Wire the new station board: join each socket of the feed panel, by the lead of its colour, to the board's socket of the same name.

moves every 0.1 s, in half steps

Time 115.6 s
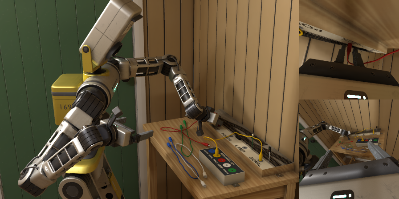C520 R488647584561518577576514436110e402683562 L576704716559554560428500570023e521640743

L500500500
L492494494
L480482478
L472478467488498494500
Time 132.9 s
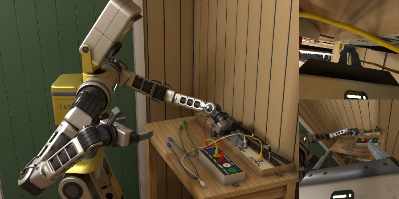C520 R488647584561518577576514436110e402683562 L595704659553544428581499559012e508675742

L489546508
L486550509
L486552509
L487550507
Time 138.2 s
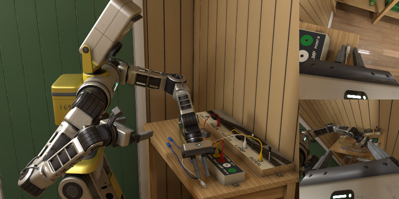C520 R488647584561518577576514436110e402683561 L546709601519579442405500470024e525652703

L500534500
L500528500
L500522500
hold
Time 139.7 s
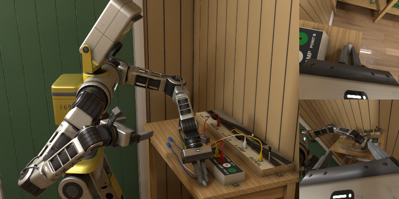C520 R488647584561518577576514436110e402683562 L546712601521579443404506473012e525653702

L511440505514526464500
L515442510521536450500
L519448512527540447500
L520454513529540448500
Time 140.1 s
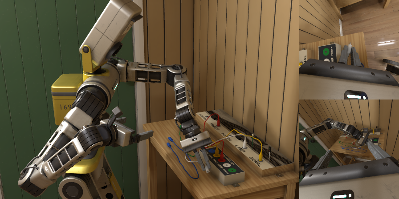C520 R488647584561518577576514436110e402683562 L550699603535578449410543503012e527640701

L521460515533540449500
L524464519536538451500
L526466520540536453500
L528470519542536454500e489438481
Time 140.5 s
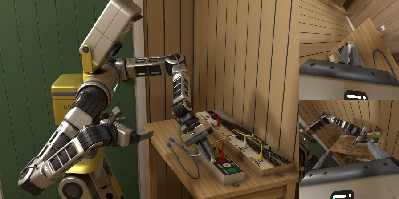C520 R488647584561518577576514436110e402683562 L554692607548576457433564538012e526628699

L531474523544536458500
L532476525548534459500
L535482527551532461500
L535486527552530464500
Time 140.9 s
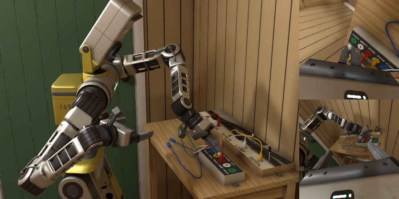C520 R488647584561518577576514436110e402683562 L562687613564571471473556578012e523616694

L536496530556530466500
L536510530559528469500e492500476
L528528524561526473500e503538477
L518542518559524477500e507558474
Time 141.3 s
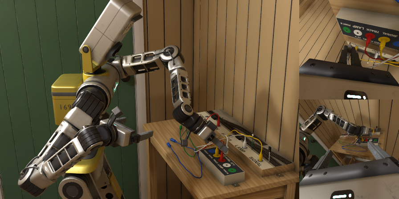C520 R488647584561518577576514436110e402683562 L569689618574566486498523597012e522617688

L509546509545516483500e506560480
L503542504525508490500e505554487
L499526502511504497500
hold
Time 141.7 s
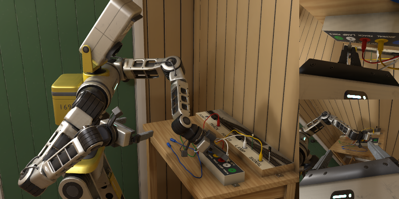C520 R488647584561518577576514436110e402683562 L570698620579562494508500600012e523627685

hold
L500506500
L500514500e504522502
L498518499e504528505
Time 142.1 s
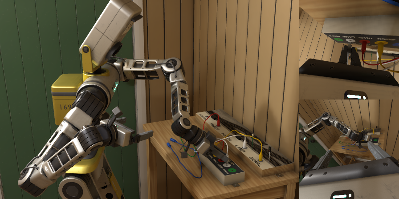C520 R488647584561518577576514436110e402683562 L570700620578562494508500600012e523629685

L497516501e504526502
L496514500
L495518502500500500500
L492524503
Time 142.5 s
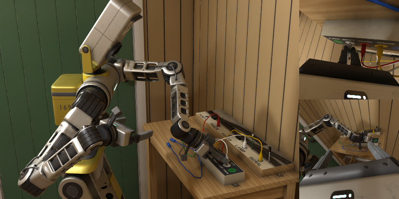C520 R488647584561518577576513436110e402683561 L570701620580559494508500600012e523632686

L490530502
L487532503
L487538504
hold
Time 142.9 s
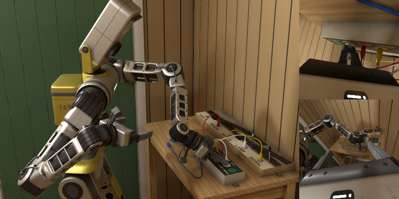C520 R488647584561518577576513436110e402683562 L570703620582557493508501600012e523634685

hold
L492524503
L495516502
L499506502
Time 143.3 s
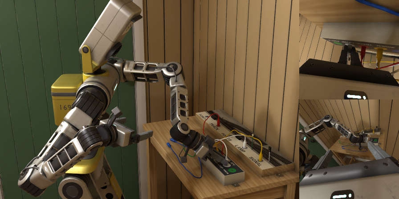C520 R488647584561518577576514436110e402683562 L570703620580559494508500600012e523634685

L502500501
L502498501
hold
hold
L500498500500500500512
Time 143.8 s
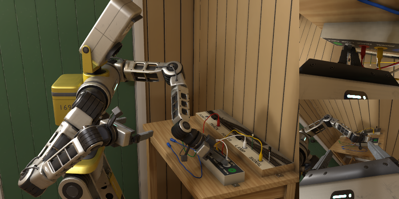C520 R488647584561518577576514436110e402683561 L570703620579562494508500600012e523633686

hold
hold
hold
L490494502
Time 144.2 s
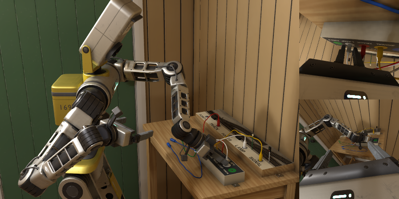C520 R488647584561518577576514436110e402683561 L570702620579562494508500600024e523633686

L470480505
L453472521501490503500
L445472546501472507500
L444480566499454511500
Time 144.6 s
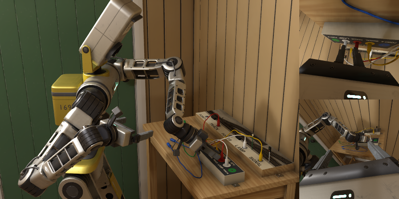C520 R488647584561518577576514436110e402683561 L561697625577563501498500600024e524628687

L448490579497440514500
L454498584496432516500
L457502584494428517500
L460504578493426514500e506508519
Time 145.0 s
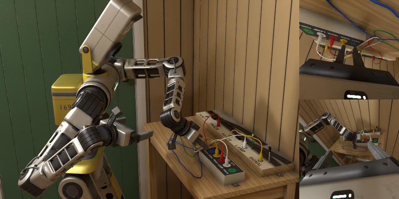C520 R488647584561518577576514436110e402683561 L550696642561572533452501588024e525629691

L462506575494426512500e503488513
L462506570493428510500e500468513
L464506569492428507500e502472526
L463506567490428506500e505482534
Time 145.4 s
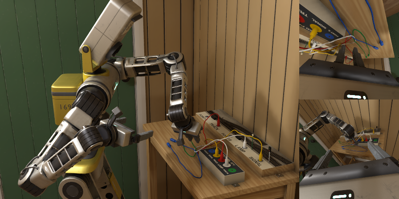C520 R488647584561518577576514436110e402683562 L543697656535578552416500555024e525625695

L463506567491428504500e507488544
L463506564493428501500e507496556
L463508564495428502500e507506564
L463510567495428502500e504508574
